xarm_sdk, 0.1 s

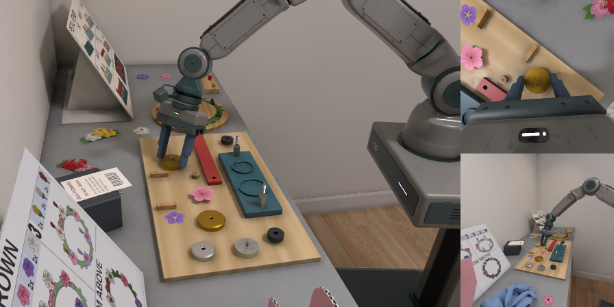R 698 47 33, 21 27 -94, 80 -60 0, 55. Camera 639 969 586, -7 -86 -50, -100 4 7
arm.set_servo_cartesian([698.4, 47.0, 33.2, 179.7, -20.2, 53.4])
arm.set_gripper_position(424)

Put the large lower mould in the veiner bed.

arm.set_servo_cartesian([697.4, 47.6, 38.1, 179.7, -20.2, 53.1])
arm.set_gripper_position(363)
